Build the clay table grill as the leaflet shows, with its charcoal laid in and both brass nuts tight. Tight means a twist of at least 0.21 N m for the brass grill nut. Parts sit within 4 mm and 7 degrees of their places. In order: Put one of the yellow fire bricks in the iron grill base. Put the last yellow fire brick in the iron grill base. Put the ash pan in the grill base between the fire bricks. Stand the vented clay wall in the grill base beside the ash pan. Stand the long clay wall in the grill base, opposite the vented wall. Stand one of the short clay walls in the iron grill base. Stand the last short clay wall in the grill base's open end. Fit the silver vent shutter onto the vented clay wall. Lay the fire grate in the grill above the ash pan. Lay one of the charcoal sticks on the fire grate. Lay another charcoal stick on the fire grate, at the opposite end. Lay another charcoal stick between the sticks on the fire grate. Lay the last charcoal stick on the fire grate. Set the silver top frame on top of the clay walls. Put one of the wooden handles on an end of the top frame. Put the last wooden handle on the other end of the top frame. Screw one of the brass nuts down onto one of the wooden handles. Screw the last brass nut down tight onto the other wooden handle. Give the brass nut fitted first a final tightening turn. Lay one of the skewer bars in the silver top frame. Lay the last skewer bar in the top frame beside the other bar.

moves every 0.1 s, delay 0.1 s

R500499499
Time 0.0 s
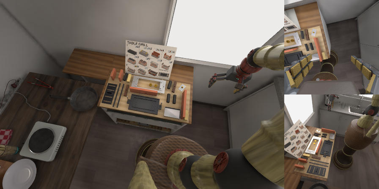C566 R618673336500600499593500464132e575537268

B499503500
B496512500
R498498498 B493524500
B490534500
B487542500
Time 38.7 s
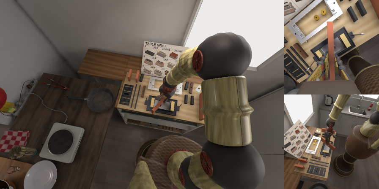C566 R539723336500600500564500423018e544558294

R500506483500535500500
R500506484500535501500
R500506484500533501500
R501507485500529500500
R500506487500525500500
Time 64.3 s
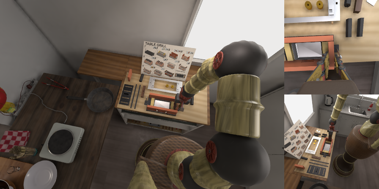C566 R567738329501600499598499481017e562568301

R501506498
R501503498
hold
hold
R501499499500500500510
R501499499500500500508
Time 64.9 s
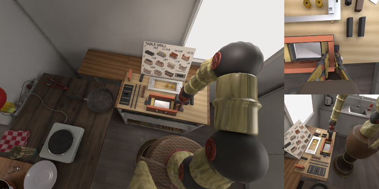C566 R567740329501600499598499481017e563570302

hold
hold
hold
hold
hold
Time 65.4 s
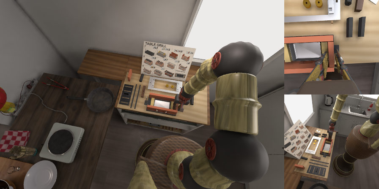C566 R567740329501600499598499481025e563570302

hold
R500495498
R500488499
R500477499
R501465499
R501462499
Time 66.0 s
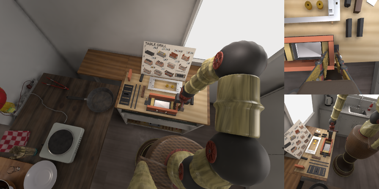C566 R567732329501600499598499481025e562563296

R501467499
R497477501500500500506
R492486507
R481493514
R469496524
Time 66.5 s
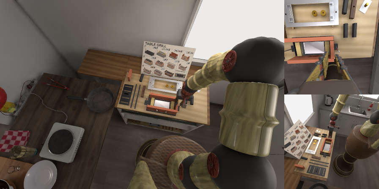C566 R565721332501600499598499481028e558556292

R459497532
R453499536
R450501537
R449501538
R449501538501500502500
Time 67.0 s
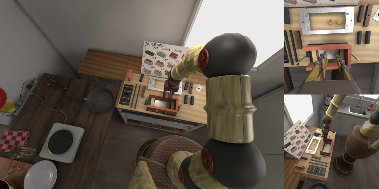C566 R542721349502600499598497481031e544562299

R449501539
R449502539
R449502539
R449503539
R450503539
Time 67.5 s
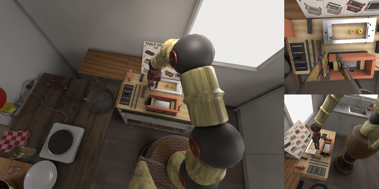C566 R513723372502600499598498481031e530572309

R450503538
R450503538
R450504538
R451505538
R456505534501500502500
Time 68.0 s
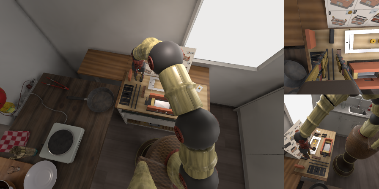C566 R489726390502600499598498481031e516588318

R462504529
R471504522
R480503515
R489503508
R496503503
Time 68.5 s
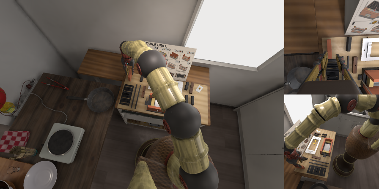C566 R473729402501600499598499481031e510601322

R500502500
R501501499
hold
hold
R501498498
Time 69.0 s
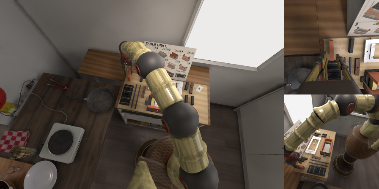C566 R472731403500600499598500481031e510603323

hold
R501498498
hold
R501499498
R501505498
R501512498
R501519498
R501521499501499500500
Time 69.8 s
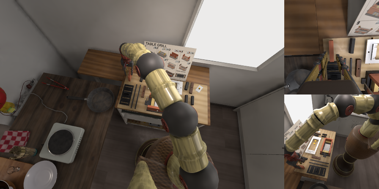C566 R472736403500600499598500481031e509606324

R501518498
R501509499501500500468
R501502498
R501499498
hold
